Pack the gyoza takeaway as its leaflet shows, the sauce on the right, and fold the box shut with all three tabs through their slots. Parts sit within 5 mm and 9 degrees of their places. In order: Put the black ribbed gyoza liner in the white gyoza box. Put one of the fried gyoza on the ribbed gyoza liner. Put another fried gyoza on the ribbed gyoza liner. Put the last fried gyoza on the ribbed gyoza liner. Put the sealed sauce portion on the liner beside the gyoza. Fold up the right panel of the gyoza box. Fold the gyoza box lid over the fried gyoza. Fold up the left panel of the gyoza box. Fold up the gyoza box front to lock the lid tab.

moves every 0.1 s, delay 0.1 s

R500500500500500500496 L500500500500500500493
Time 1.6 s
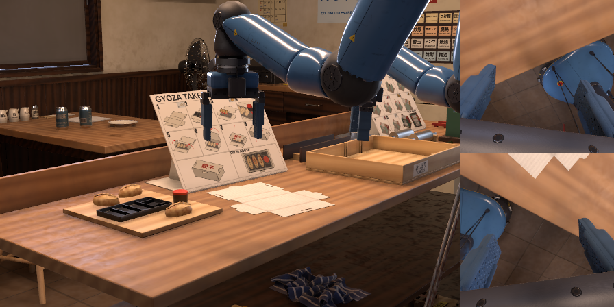C511 R579564644495600505503495600094e621530575 L500553570499600501597501523094e548518509

R494494503503493499500 L499495501499508503500
R485484507507482498491 L497487504497521507486
R477477510510473497500 L495481506496531511500
R472474512512468496495 L494478507495535512478
R470472512513467496500 L494477508495535512500
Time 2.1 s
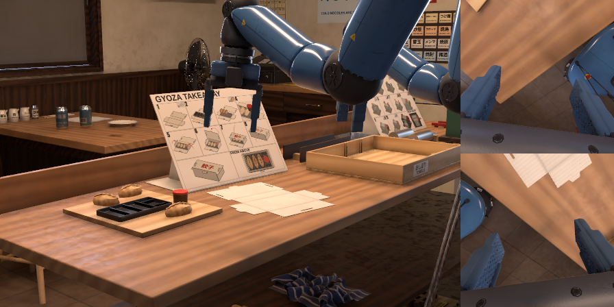C511 R572557647495599515472484595080e619530578 L498547572487599499598513487076e549517511

R470472512513466496494 L494477508495536513493
R470472512513466496500 L494478508495536513500
R469471512514466496495 L495478509495536513492
R468471511514466496500 L495477509495536513500
R468471511513466495495 L496477509495536512492
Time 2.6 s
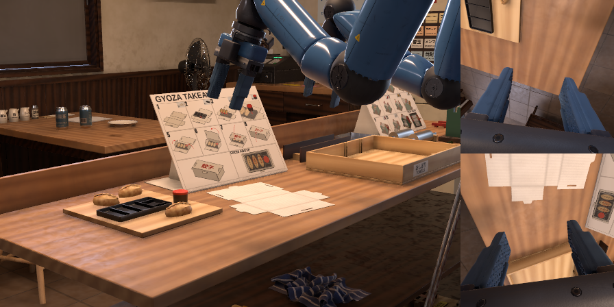C511 R555541654486593535420469551069e611528583 L495534576464593507562529427057e552517512

R468471511513466496500 L496477510495536512500
R468471511513466496495 L496477511495536513493
R469471511513466496500 L496477510495536513500
R468471510513466496494 L497478510495536512492
R468471509513466496500 L498478510495536512500
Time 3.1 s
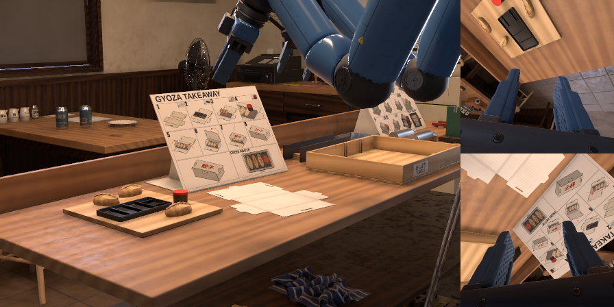C511 R537525660468585542405472484053e602525590 L493521582454585527494528404035e553519511

R468472508513466496495 L498477511495536513493
R468472508513466496500 L498477510496537513500
R469472509513466496496 L499477510496537512493
R471473508513468496500 L499478510495534512500
R474476506511471497500 L500480509495532512500
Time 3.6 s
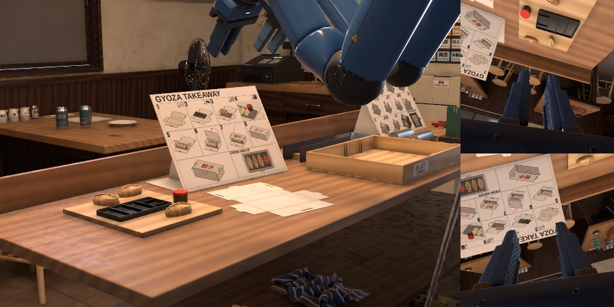C511 R519510665448578535435491425044e593518601 L492509588462578550429510431020e549518510

R482483504508480498500 L500486506497523508500
L500494502499510503500
hold
R501499499500500500500
hold
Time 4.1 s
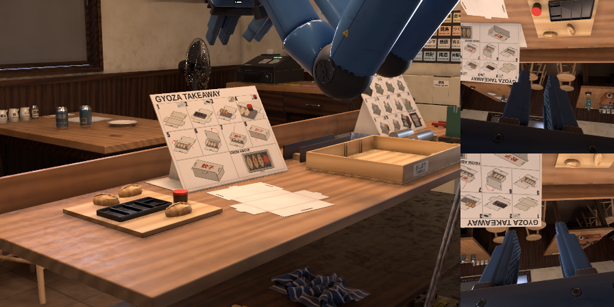C511 R513504666443577529454500411044e588513606 L492504590469577557412500452020e545515512

hold
B501501500
B505502501
B509504502
B514506503
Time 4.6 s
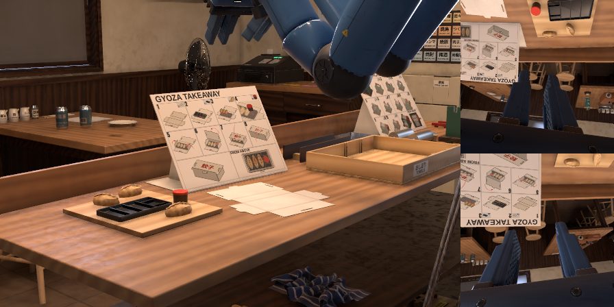C511 R512504666443577529455500411044e587513607 L491504590469577556412500452020e544515512

B518508503
B522509504
B525511505
B527513506
L500500500 B529513506
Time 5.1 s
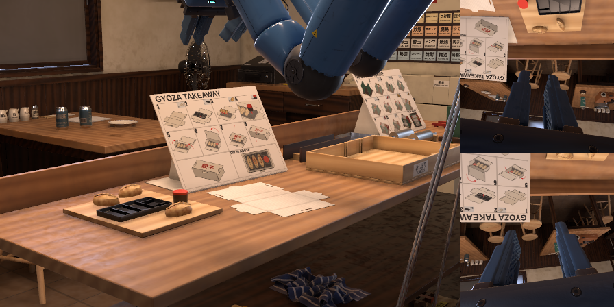C511 R496504665442577528456500410044e574513607 L476504588468577556413500451020e533515511

B531514506
B533514506
B533515507
B532514507
B531514506
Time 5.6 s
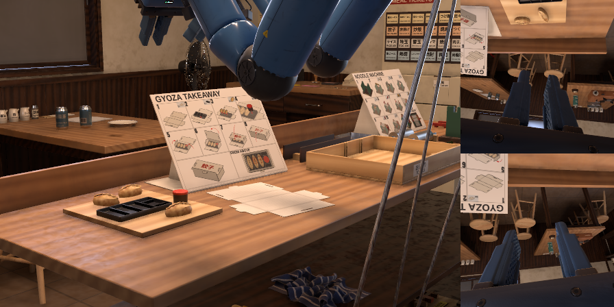C511 R473504662442577527458500409044e552513606 L455504586467577555414500448020e514515510

B529513506
B526512505
R502499499 B524510505
B521509504
B517508503
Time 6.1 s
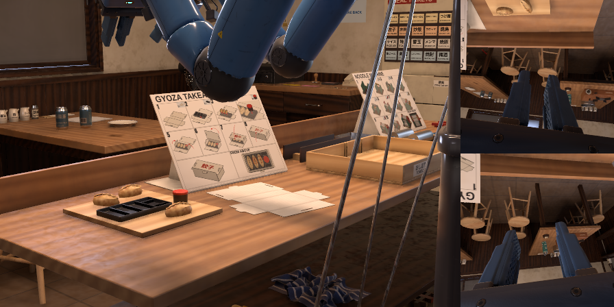C511 R455504660441577526460500408044e533513606 L439504583466577554415500447020e497515509

B512506503
B508503502
B504501501
hold
hold
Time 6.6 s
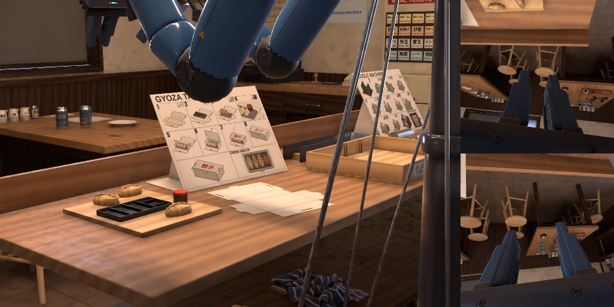C511 R447504659441577525461500408044e526513605 L431504582466577554416500446020e490515508

hold
hold
hold
hold
R500503500e500503500 L500503500e500503500
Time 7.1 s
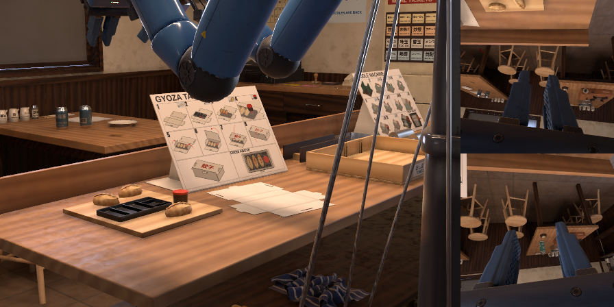C511 R447504659441577525461500408044e526513605 L431504582465577554416500446020e490515508

R501507500e500508500 L501507500e500508500
R501511500e500512500 L501511500e500512500
R501515500e500516500 L500515500e500516500
R500519500e500519500 L500519500e500519500
R499523500e501521499 L500523500e501521499
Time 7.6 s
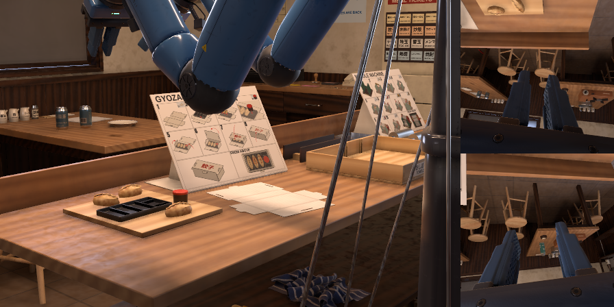C511 R447511659441577525461500408044e526518605 L432511582465577554416500446020e490520508

R499524500e502522498 L500524500e502522498
R501523499e501522499 L500523500e501521498
R501520500e500521500 L501520499e500521500
R500520500e500521500 L501521499e500521500
R500520500e500521500 L500521500e500521500
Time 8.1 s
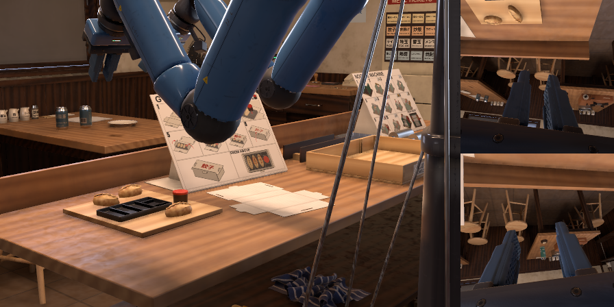C511 R447523659441577525461500408044e527530605 L432523582465577554416500446020e491532507

R500521500e500521500 L500521500e500521500
R500519500e500520500 L500519500e499520501
R500519500e500520500 L500520500e500520500
R500519500e500520500 L500519500e500520500
R501521500e500521500 L501520499e500520500
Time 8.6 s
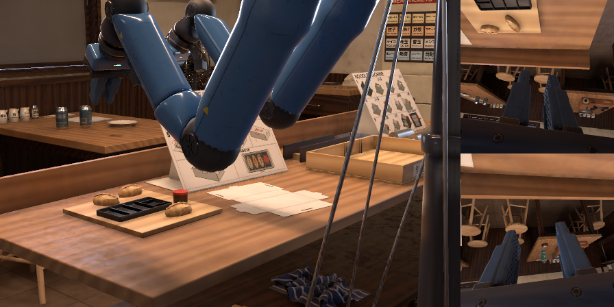C511 R447535659441577525461500408044e527541605 L431535582465577554416500446020e491544507

R501520500e500520500 L500519500e500520500
R500518499e500519500 L500519500e500520500
R500517499e499519500 L500518500e500519500
R500519500e500520500 L500520500e500520500
R500519500e500520500 L500519500e500520500
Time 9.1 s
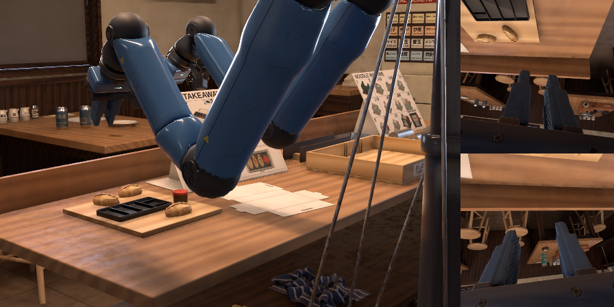C511 R447546659441577525461500408044e527552605 L431546582465577554416500446020e491555507

R500520500e500520500 L501520500e500520500
R500520500e500520500 L501520500e500520500
R500520500e500520500 L500520499e500520500
R500519500e500520500 L500519499e500520500
R500519500e500520500 L500519500e500520500
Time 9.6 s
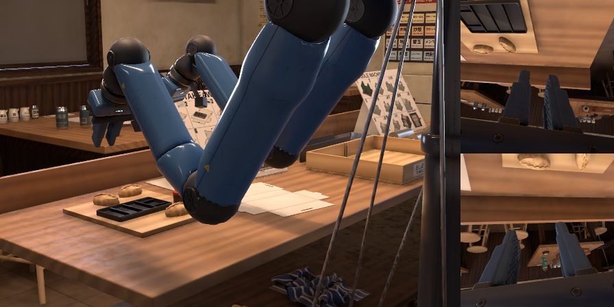C511 R447557659441577525461500408044e527564605 L432557582465577554416500446020e491566507

R501519500e500520500 L500519500e500520501
R501520500e500520500 L500520500e500520500
R500519500e500520500 L500519500e500520500
R500519499e500520500 L500520500e500520500
R500518499e499520500 L500518500e500520501
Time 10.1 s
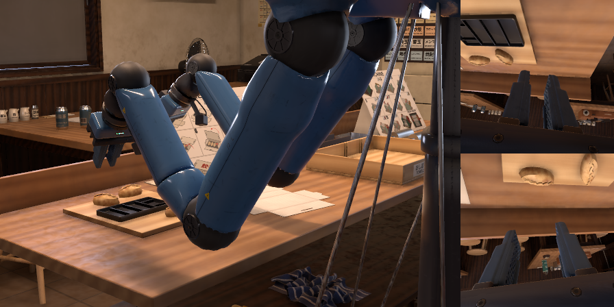C511 R447568659441577525461500408044e527575605 L431568582465577554416500446020e491577507

R500515500e498519502 L501515500e498519502
R500511500e498514502 L501510500e498514502
R501507500e499508501 L500506500e499508501
hold
hold
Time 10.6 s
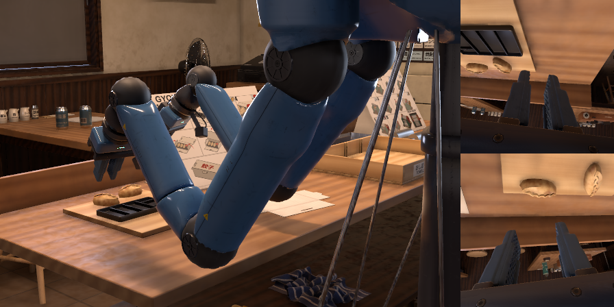C511 R447574659441577525461500408044e526583605 L432574582465577554416500446020e490585508

hold
hold
hold
L505506514500497500500
L509512529501494500500
R500500500 L512515540501493501500
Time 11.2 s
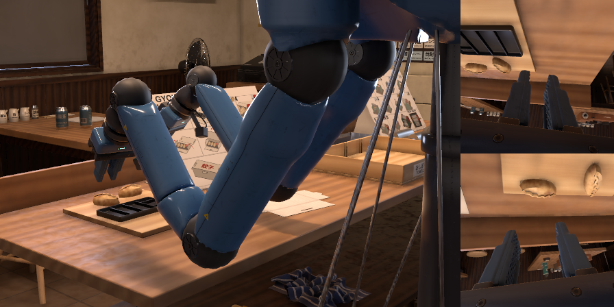C511 R447574659441577525461500408044e526583605 L432576584465577553417500444020e491585509

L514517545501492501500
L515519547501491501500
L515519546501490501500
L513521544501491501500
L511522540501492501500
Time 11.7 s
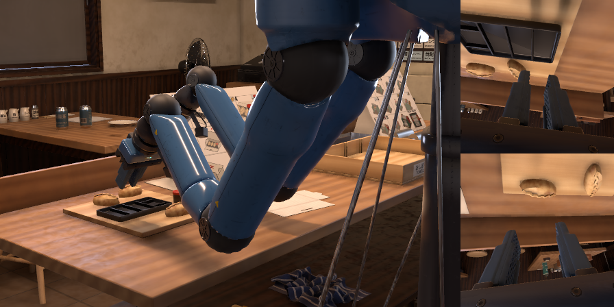C511 R447574659441577525461500408044e526583605 L439585608455576548427500432020e498582520

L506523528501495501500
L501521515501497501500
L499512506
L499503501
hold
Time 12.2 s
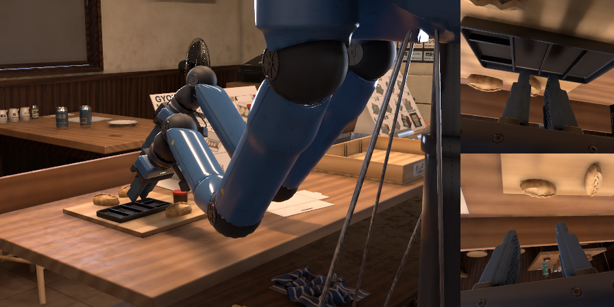C511 R447574659441577525461500408044e526583605 L442596622450575544433500425020e501578526

hold
L503490499
L508482498
L520488501500499500500
L529499505500498500500
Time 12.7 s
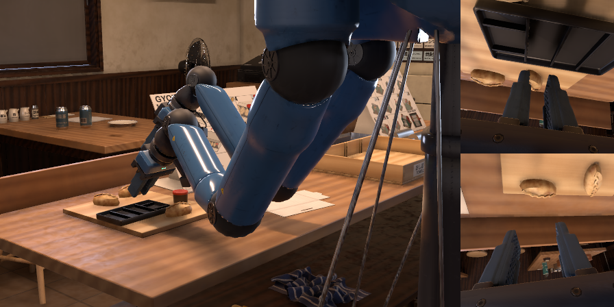C511 R447574659441577525461500408044e526583605 L443593621450574545433500426020e501578526

L520510506
L506515505500499500500
L500511503
hold
L500500500
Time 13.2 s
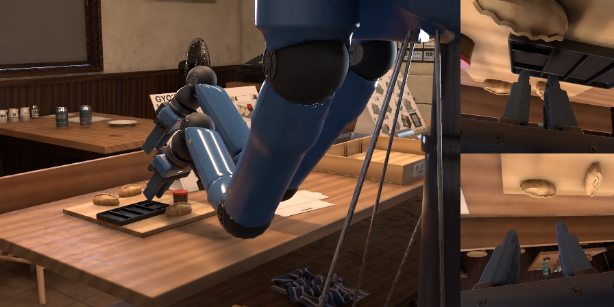C511 R447574659441577525461500408044e526583605 L451596624449574543435500424020e505579527

hold
L500501500
L497507502
L494514505
L493515506
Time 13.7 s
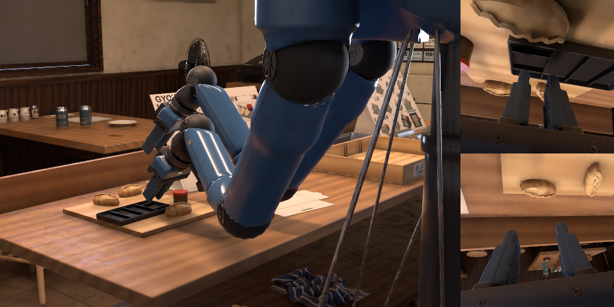C511 R447574659441577525461500408044e526583605 L451598624449574543435500424020e505579527

L495513504
L498508501
hold
hold
L501499499
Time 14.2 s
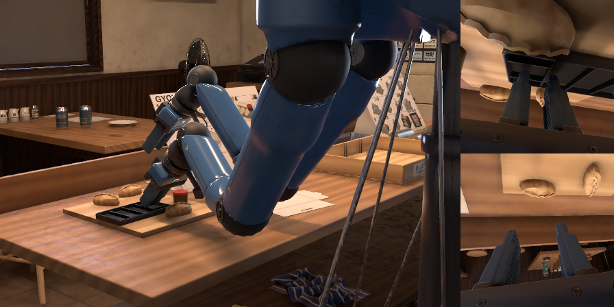C511 R447574659441577525461500408044e526583605 L449601626449574544435500424020e504578527

L502488496
L501475491
L499470484
L491483477
L483500475
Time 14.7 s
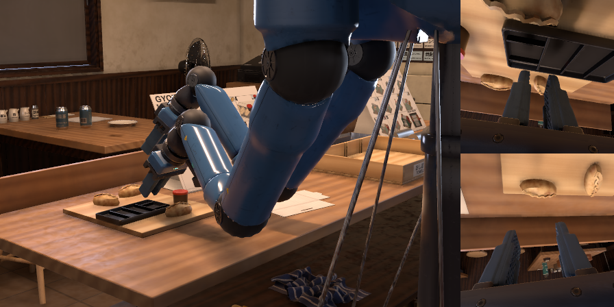C511 R447575659441577525461500408044e526583605 L449592622449574544435500424020e504579527

L485512484
L491515495500501500500
L497511500
hold
hold
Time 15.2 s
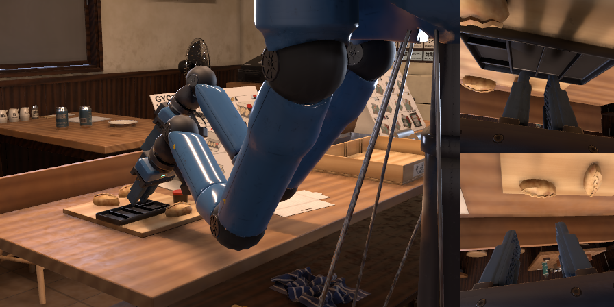C511 R447575659441577525461500408044e526583605 L443596615450574544434500425020e502582521

hold
L497506503
L493513506
L493515506
L496513504
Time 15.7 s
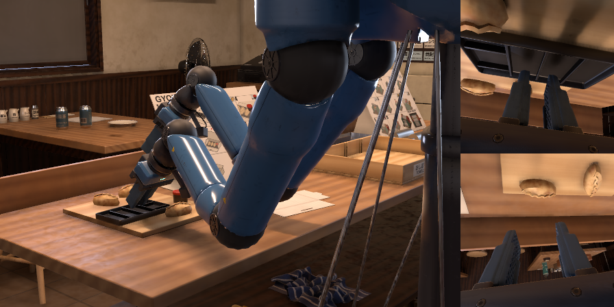C511 R447574659441577525461500408044e526583605 L442599617450574544434500425020e502582522

L498507502
hold
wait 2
L500500499500500500495
hold
L500500500
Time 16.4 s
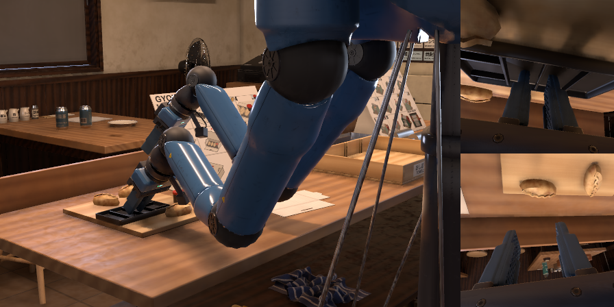C511 R447574659441577525461500408044e526583605 L440603618450574544434500425020e501581522

hold
L501500500500500500495
hold
L500500500500500500497
hold
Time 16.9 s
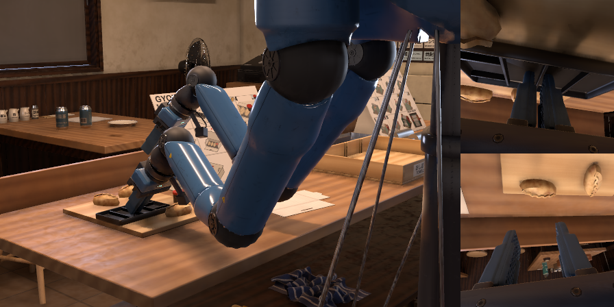C511 R447574659441577525461500408044e526583605 L440603618450574544434500425004e501581522

L500500500500500500497
hold
hold
L500500500500500500505
hold
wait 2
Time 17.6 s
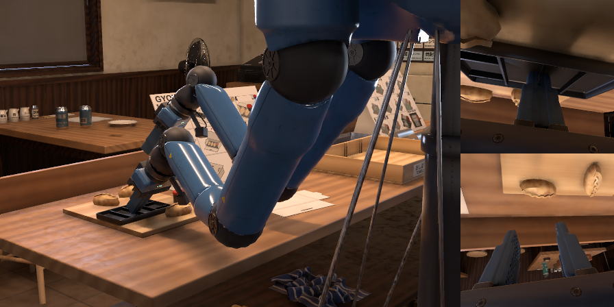C511 R447574659441577525461500408044e526583605 L440603618450574544434500425002e501581522

hold
hold
L500489500
L500477498500499500500
L499469489500498500500
L497469478500497500500
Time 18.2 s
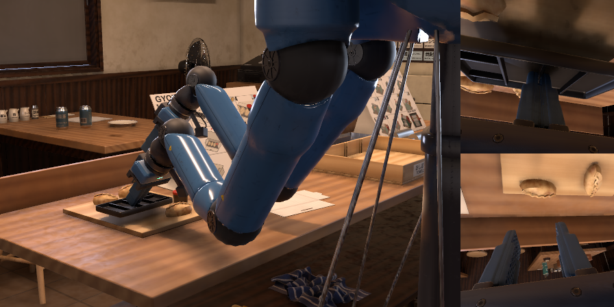C511 R447575659441577525461500408044e526583605 L440596617449574544435500424002e501581523

L494478466500497500500
L492490455500496500500
L491496451500496500500
L492497450499496500500
L492497450499496500500
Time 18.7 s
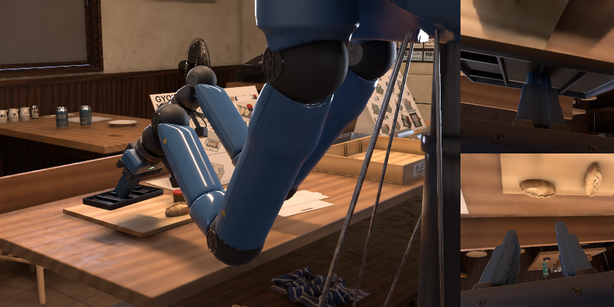C511 R447574659441577525461500408044e526583605 L437588595447574541440501420002e501586514

L492497450500496500500
L492497450500496500500
L492497450499496500500
L492497450499496500500
L492497450500496500500
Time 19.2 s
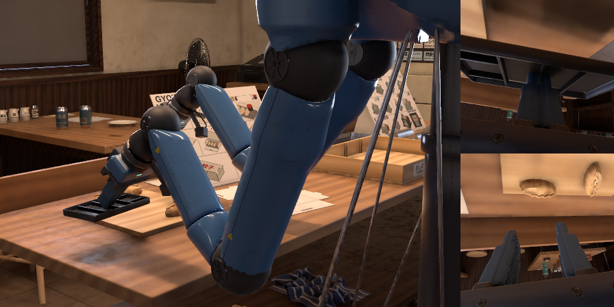C511 R447574659441577525461500408044e526583605 L433586568444574537445500416002e503593499

L492497450500496500500
L492497450500496500500
L492497454500497500500
L493497460499497500500
L497499476
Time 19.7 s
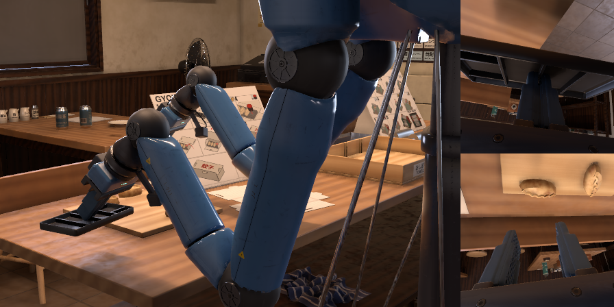C511 R447574659441577525461500408044e526583605 L429584541442574533451501413002e506598487

L499500493
hold
hold
L500499500
R500496500 L500496499
